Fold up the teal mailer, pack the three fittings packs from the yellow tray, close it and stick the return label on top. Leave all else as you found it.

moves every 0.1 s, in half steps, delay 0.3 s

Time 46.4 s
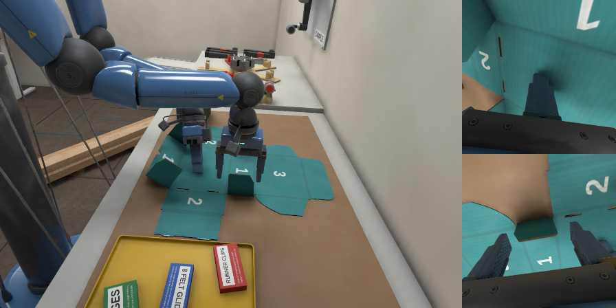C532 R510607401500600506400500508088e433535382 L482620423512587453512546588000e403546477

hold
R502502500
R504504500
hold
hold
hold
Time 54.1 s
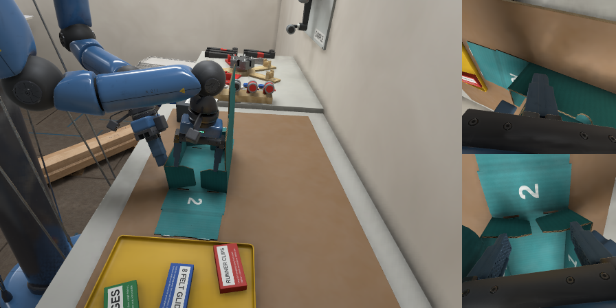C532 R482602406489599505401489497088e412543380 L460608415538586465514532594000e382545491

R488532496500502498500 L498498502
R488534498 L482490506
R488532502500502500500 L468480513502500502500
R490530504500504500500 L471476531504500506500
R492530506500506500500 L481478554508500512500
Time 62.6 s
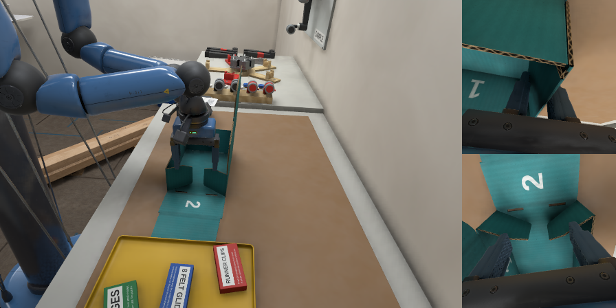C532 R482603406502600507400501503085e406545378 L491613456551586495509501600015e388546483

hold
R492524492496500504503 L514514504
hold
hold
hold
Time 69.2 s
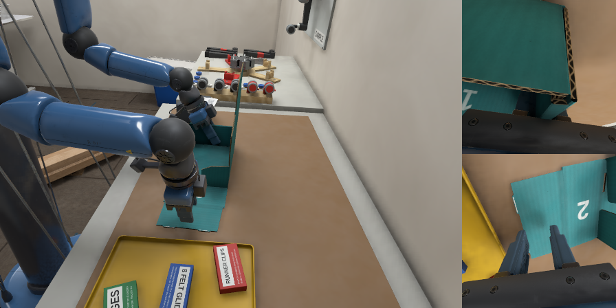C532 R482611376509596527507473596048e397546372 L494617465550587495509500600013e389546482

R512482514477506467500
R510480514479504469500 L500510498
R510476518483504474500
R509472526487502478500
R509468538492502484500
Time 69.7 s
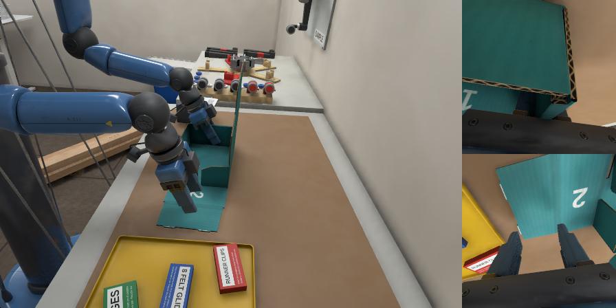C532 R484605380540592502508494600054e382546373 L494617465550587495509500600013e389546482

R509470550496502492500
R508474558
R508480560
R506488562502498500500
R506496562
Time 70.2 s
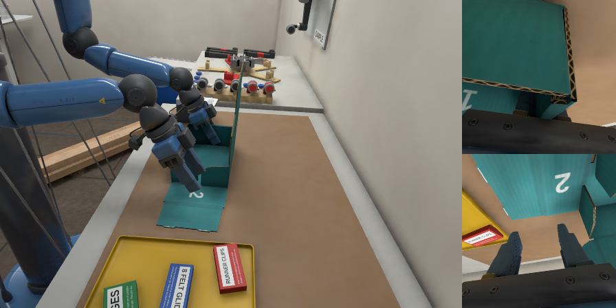C532 R486597392551586495509501600054e380546370 L494617465550587496509500600013e389546482

R507504556
R507510548500500500500
R505520538
R505526532
R503532524
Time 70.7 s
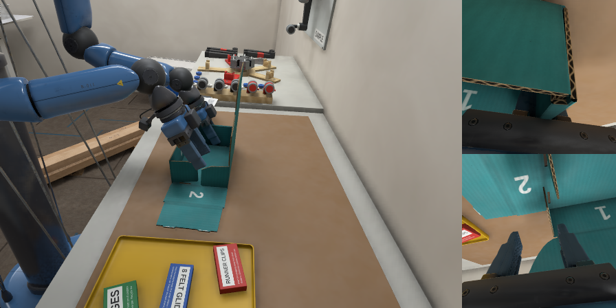C532 R488596406552586495509500600054e387546372 L494617465550587496509500600013e389546482

R502534518
R502536512
R502532506
R500518502
R500506500
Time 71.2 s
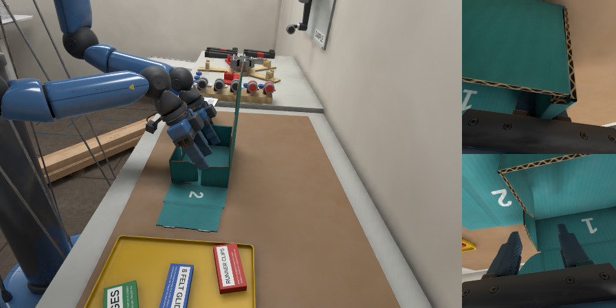C532 R488605414552586495509500600054e391546374 L494617465550587495509500600013e389546482

hold
hold
R502486498500500502500 L500512498
R500472498500500504500 L500514498
R498458498502500506500 L500518498
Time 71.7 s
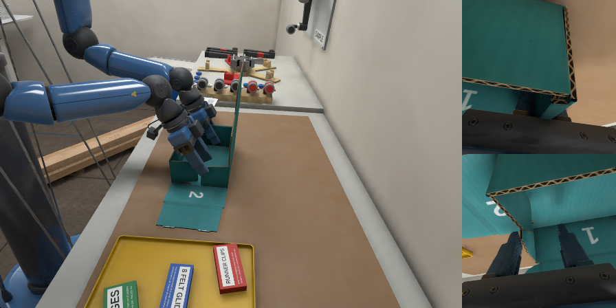C532 R488607414551586495509500600054e391546374 L494617465550587495509500600013e389546482

R498450492502500510500 L500522498
R499466476500500512500 L500524500
R497488456500500516460
R492502430501502522460
R490506412503502526460
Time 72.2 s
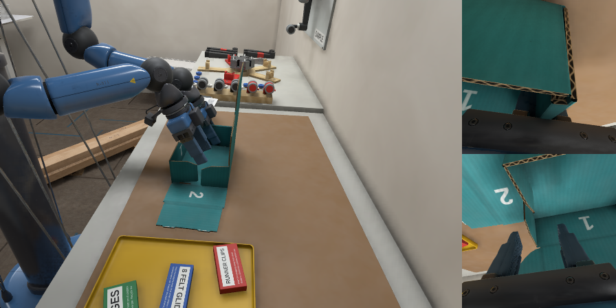C532 R487597411546589496509500600054e391546374 L494617465550587495509500600013e389546482

R488508404503500528500
R487506402501500530500
R487506402501500530460
R488506406501500530471
R490512414499500526500
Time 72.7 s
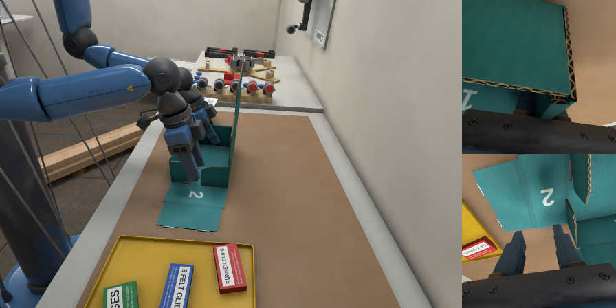C532 R483598385520598499509499600022e392546374 L494617465550587495509500600013e389546482

R492524426499500522500
R495548452500500516500
R499566476
R500562492498500504500
R504544500
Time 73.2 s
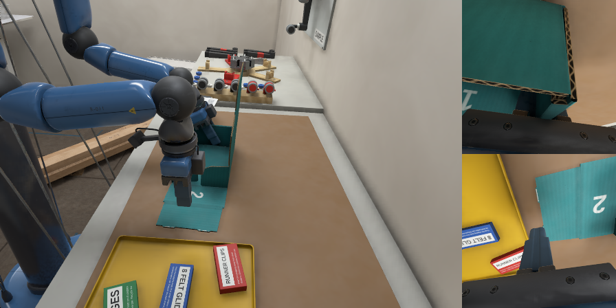C532 R480604367502600501509499600000e400546373 L494617465550587495509500600013e389546482

R506522502
hold
hold
hold
hold
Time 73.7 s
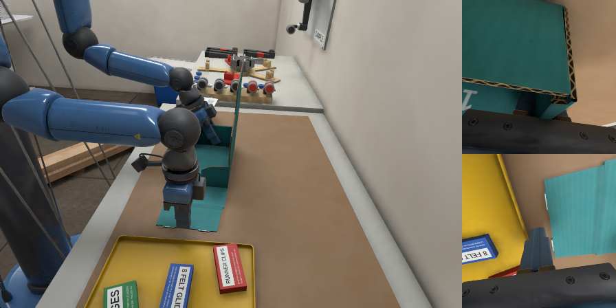C532 R480613366500600500509500600000e401546372 L494617465550587495509500600013e389546482

hold
R504500502
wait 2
R504502500
hold
R504508502
R504520502
R504530504
R502538504
R502534506
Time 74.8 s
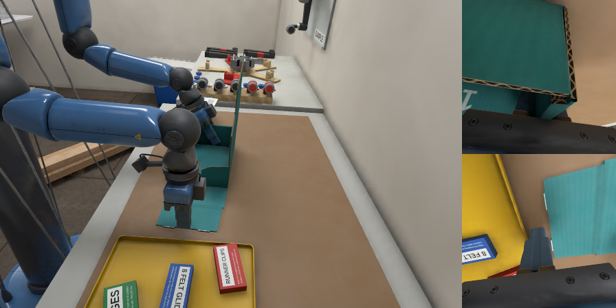C532 R480615366500600500509500600000e401545372 L494617465550587495509500600013e389546482

R504518508
R506506514
R505502520
R503500520504500500500
R504496516510500498500
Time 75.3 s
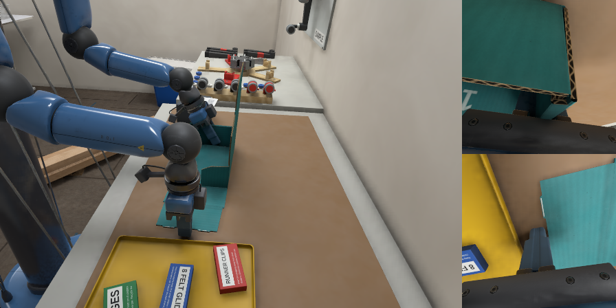C532 R480621368500600500509500600000e403545373 L494617465550587495509500600013e389546482

R504488516518500498500 L500524498
R506480518528500499500
R505478522534500497500
R505480524534500497500
R505482526530500499540
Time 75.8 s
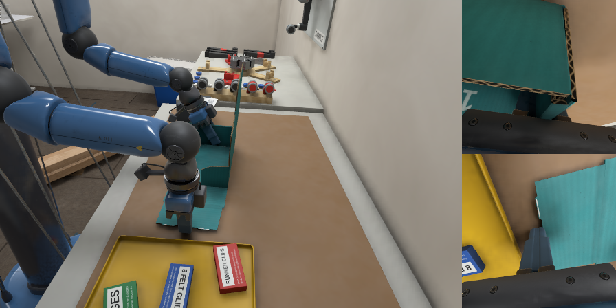C532 R480618369502599513509487599000e402545372 L494617465550587496509500600013e389546482

R505482530524500499540
R505486534514500496540
R507488534502500492540
R509490534492502486540
R511486524483504480540
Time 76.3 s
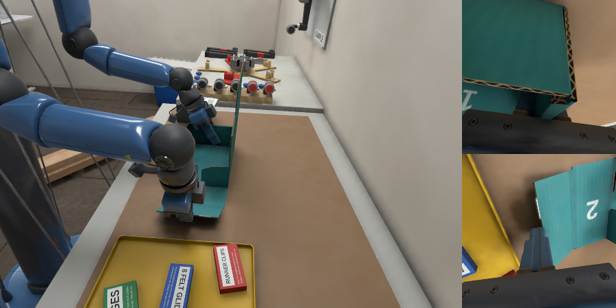C532 R481612372504595530509470595000e401545371 L494617465550587496509500600013e389546482

R512484518479504473527
R512486516475506469500
R514484516475506467500
R516482516479504467500
R516478518481502469500
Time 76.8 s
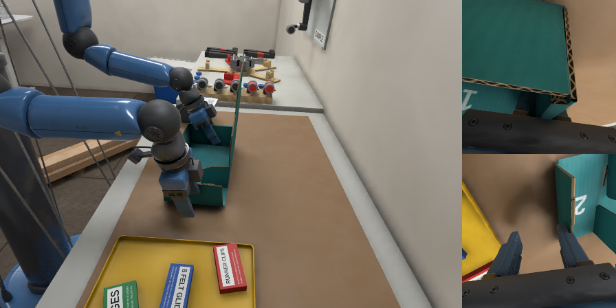C532 R483607378528595510508487599053e389546373 L494617465550587496509500600013e389546482

R515474524485502474500
R513470534491502480500
R513468546494502486500
R513470556
R512476562500500498500
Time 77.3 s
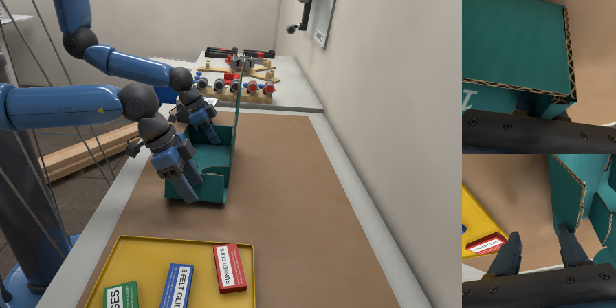C532 R485600385550587496509500600054e379546371 L494617465550587496508500600013e389546482

R512484564
R512492564
R512500560
R511508554
R509518546
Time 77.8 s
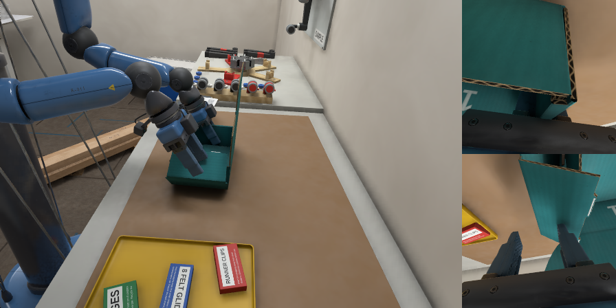C532 R487595400551586495509500600054e384546371 L494617465550587496508500600013e389546482

R507526536
R505532528
R505536522
R506538516
R504538508
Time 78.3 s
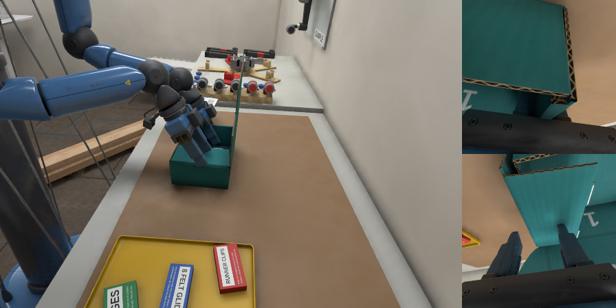C532 R488600412552586495509500600054e390546373 L494617465550587496508500600013e389546482

R502530504
hold
R504504500
hold
hold
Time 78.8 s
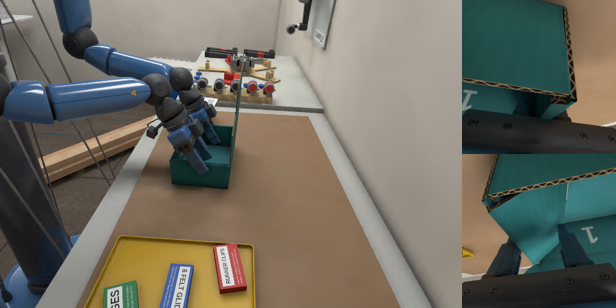C532 R488607414551586496509500600055e391546374 L494617465550587496508500600013e389546482

hold
R506512496500500500483 L500520498
R506522492500500500474 L500514498
R506526490 L500512498
R504524490498500500465 L500510498
R504524490
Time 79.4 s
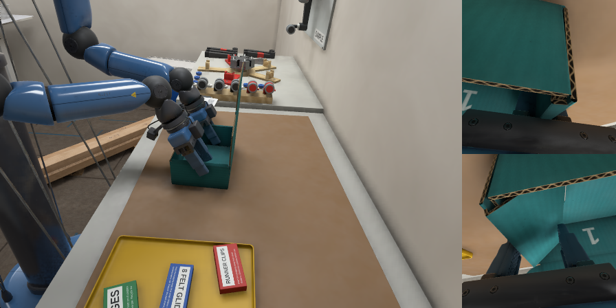C532 R489610413551586496509499600052e391546374 L494617465550587496508500600013e389546482

R504524494500498500490
R506522496500500500490
R506520494500500502490
R506512492500500502476
R504508492
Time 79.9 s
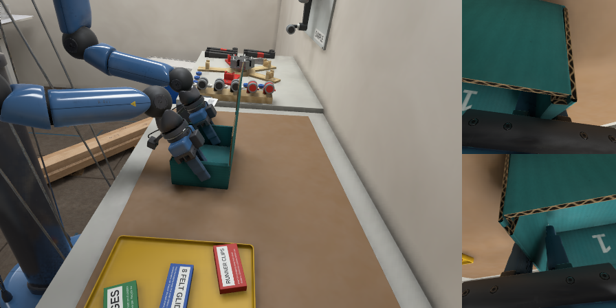C532 R489614411552585496508500600024e391546374 L494617465550587496508500600013e389546482

hold
hold
hold
hold
hold
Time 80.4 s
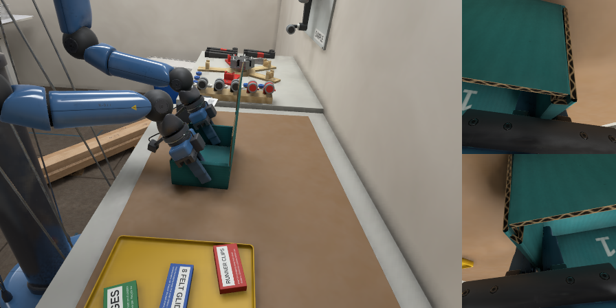C532 R489614410551586497508499600015e391546374 L494617465550587496508500600013e389546482

R506504500498500500504
hold
R504510500
R504516500
R504526500
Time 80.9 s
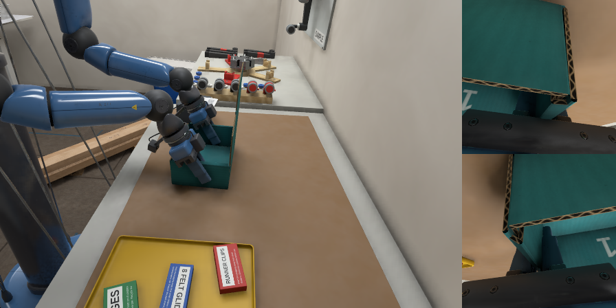C532 R489615410551586496508500600015e392546374 L494617466550587496508500600013e389546482

R504536500
R504542500
R502540500
R504538500
R504536500
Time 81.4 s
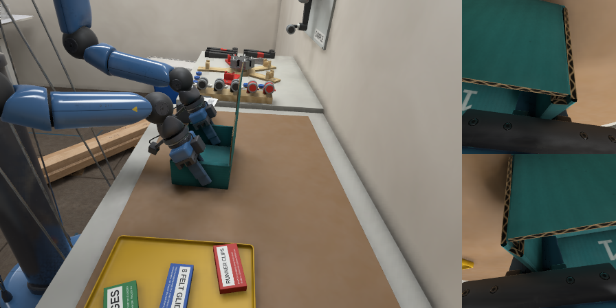C532 R490616409551586495509500600014e393546375 L494617465550587496508500600013e389546482

hold
hold
R508514500500500496490
R512500500500498496520
R512496500
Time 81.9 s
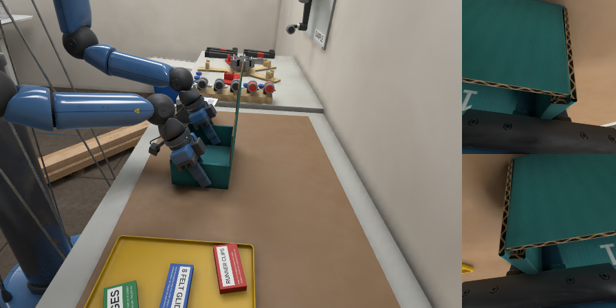C532 R489618410550587496509500600014e393546375 L494617465550587496508500600013e389546482

R512494502
hold
R506494500
R502500498
R498494500
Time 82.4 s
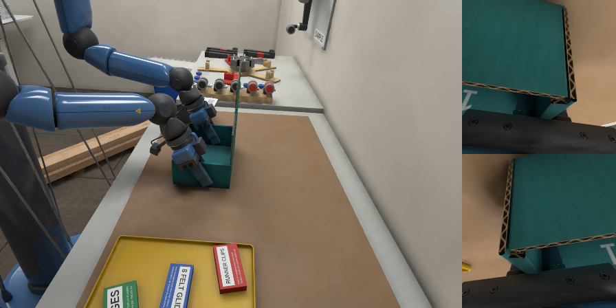C532 R491616410550586497507500600030e393546375 L494617466550587496508500600013e389546482

R486474502
R474452503
R466434503 L502502500
R462428499 L504496498
R469440479500500502500 L504492496500498496500
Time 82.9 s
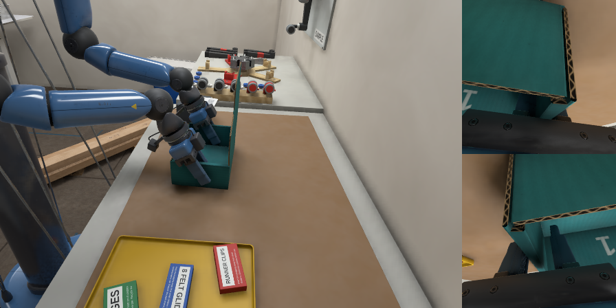C532 R488611410551586496508500600034e389546373 L494617465550587495509500600013e389546482

R479460453500500504500 L496492490
R490480422500498508500 L483494478500496500500
R497494396500498510466 L471498469
R501500382500498512500 L467500463498496500500
R503500380500498512500 L467498461498494500500
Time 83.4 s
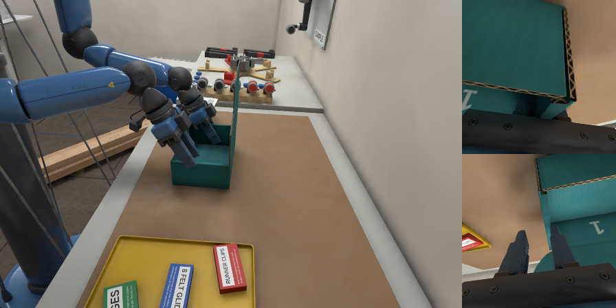C532 R481597400548587497507500600034e379546369 L493616463551586497507500600013e387546482

R501500380500498512500 L469500467
R501502380500498510500 L477502473500498500500
R503508392500500510500 L486502484
R502518410498500510500 L494502492498498500521
R501534442 L498502498
